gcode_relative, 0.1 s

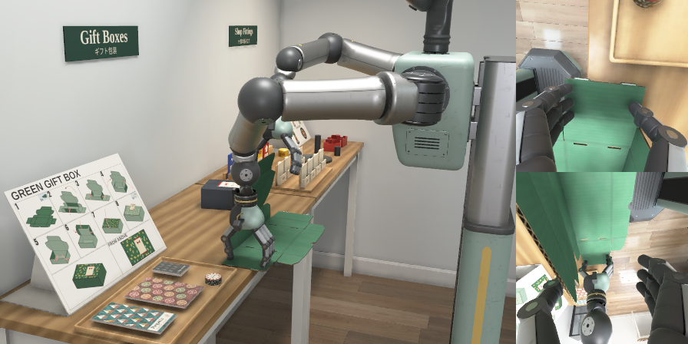R 458 41 1010, -5 34 -94, -100 0 6, 104, tips 0 -61 145, 23 60 146, 0 61 146, -23 61 147. L 476 200 801, -4 0 -100, 100 0 -4, 82, tips 0 49 144, 23 -50 146, 0 -50 146, -23 -50 146. Base. Camera -15 1545 1408, 32 -91 -25, -94 -33 2

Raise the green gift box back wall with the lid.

T1 G91 G1 X0.4 Y-0.1 Z-0.2 A0.0 B0.0 C0.0 S102.4
T2 G91 G1 X0.3 Y-0.1 Z-0.2 A0.0 B0.0 C0.0 S87.9
